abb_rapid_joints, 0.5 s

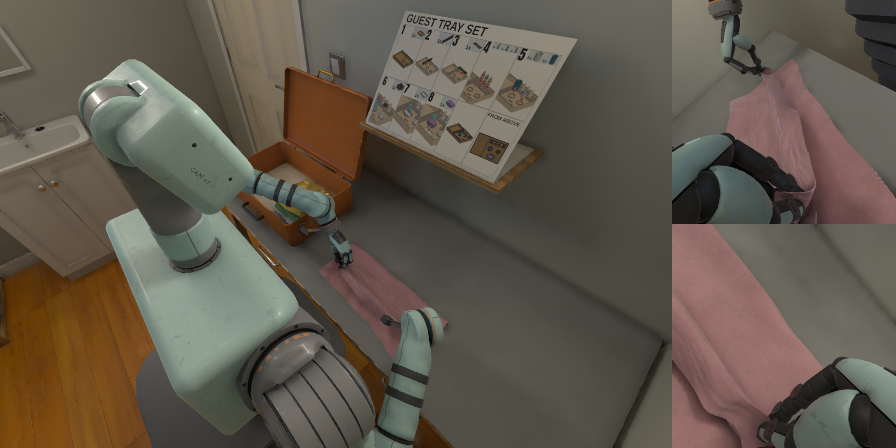R joints -1 18 -19 121 41 -105 53, 340 -188 35, -21 -2 -98, 97 10 -21, 0, tips 19 39 103, 18 48 107, 3 39 103. L joints 39 55 -65 102 102 -50 -29, 359 143 34, -10 -3 -99, -15 99 -2, 0, tips 15 -41 102, 20 -50 107, 4 -44 105. Torso joints 328. Base. Camera 3 -339 836, 41 56 -72, 76 -64 -7
T_ROB_R: MoveAbsJ [-1.2,18.3,-19.2,120.7,41.5,-104.6,52.8], vmax, fine, tool0;
T_ROB_R: g_MoveTo 0.0;
T_ROB_R: Set_thumb [19.0,38.6,102.9];
T_ROB_R: Set_index [17.8,47.6,106.5];
T_ROB_R: Set_middle [2.7,38.7,103.0];
T_ROB_L: MoveAbsJ [39.0,54.9,-65.1,101.7,102.2,-50.3,-28.8], vmax, fine, tool0;
T_ROB_L: g_MoveTo 0.0;
T_ROB_L: Set_thumb [15.0,-40.9,102.4];
T_ROB_L: Set_index [20.2,-49.7,106.8];
T_ROB_L: Set_middle [4.0,-44.5,105.1];
Set_torso [328.2];
Set_base [0.0,0.0,0.0];

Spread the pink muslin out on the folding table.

T_ROB_R: MoveAbsJ [-0.1,17.7,-18.0,122.3,43.4,-108.0,53.6], vmax, fine, tool0;
T_ROB_R: Set_thumb [19.0,71.3,80.8];
T_ROB_R: Set_index [15.0,17.1,89.2];
T_ROB_R: Set_middle [4.7,30.7,98.0];
T_ROB_L: MoveAbsJ [40.5,56.4,-65.1,104.0,102.0,-51.1,-25.4], vmax, fine, tool0;
T_ROB_L: Set_thumb [15.4,-53.5,96.2];
T_ROB_L: Set_index [16.3,-32.7,99.7];
T_ROB_L: Set_middle [4.3,-38.8,102.1];
